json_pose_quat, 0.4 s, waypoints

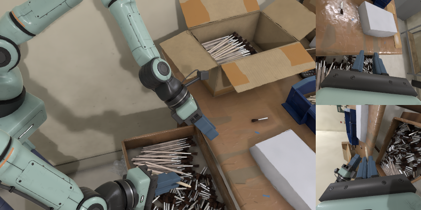R 504 109 847, 45 80 -40, 2 -45 -89, 5. L 525 301 834, 74 6 -67, 46 -77 43, 28. Camera 656 -250 1518, -32 60 -73, 88 48 0
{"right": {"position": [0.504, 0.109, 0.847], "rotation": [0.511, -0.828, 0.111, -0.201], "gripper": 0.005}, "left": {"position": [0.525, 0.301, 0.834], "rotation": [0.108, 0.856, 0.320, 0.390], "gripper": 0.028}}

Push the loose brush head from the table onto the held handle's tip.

{"right": {"position": [0.499, 0.109, 0.860], "rotation": [0.505, -0.818, -0.051, -0.272], "gripper": 0.000}, "left": {"position": [0.560, 0.386, 0.810], "rotation": [-0.054, 0.834, 0.333, 0.437]}}
